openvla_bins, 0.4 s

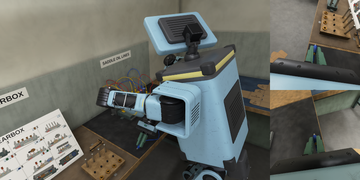R 325 126 1292, 52 32 79, 77 24 -60, 11. L 27 305 982, -41 89 -21, -77 -21 61, 11. Base. Camera 760, -8 -90 -44

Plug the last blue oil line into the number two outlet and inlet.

125 125 123 122 126 133 0 130 121 129 135 130 124 0 128 128 128
